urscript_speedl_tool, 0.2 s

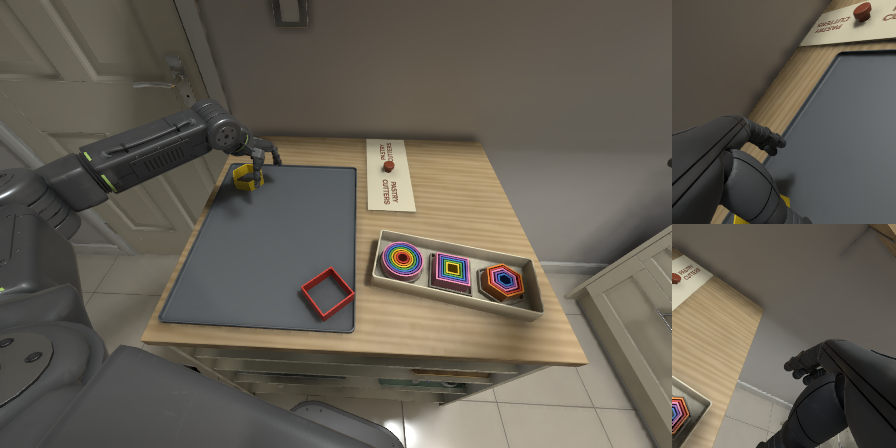R 409 208 223, 0 100 0, 32 0 95, 81, tips 13 -10 103, 18 89 104, 3 90 105, -11 90 102, -24 88 86. L -173 447 534, -1 100 -2, -39 -3 -92, 81, tips 13 8 104, 20 -87 105, 5 -87 105, -8 -34 55, -18 -33 50. Base. Head 18 51. Camera 529, 0 77 63, 100 0 0

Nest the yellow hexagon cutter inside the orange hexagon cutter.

speedl(in_tool([0.000, 0.000, 0.000, 0.00, 0.00, 0.00]), a=5) # right
rq_move(0) # right
set_thumb([0.000, 0.000, 0.000]) # right
set_index([0.000, 0.000, 0.000]) # right
set_middle([0.000, 0.000, 0.000]) # right
set_ring([0.000, 0.000, 0.000]) # right
set_little([0.000, 0.000, 0.000]) # right
speedl(in_tool([-0.191, -0.052, 0.029, 0.03, 0.02, -0.38]), a=5) # left
rq_move(0) # left
set_thumb([0.000, 0.000, 0.000]) # left
set_index([0.000, 0.000, 0.000]) # left
set_middle([0.000, 0.000, 0.000]) # left
set_ring([0.000, 0.000, 0.000]) # left
set_little([0.000, 0.000, 0.000]) # left
set_base([0.000, 0.000, 0.00])
set_head([0.00, 0.00])
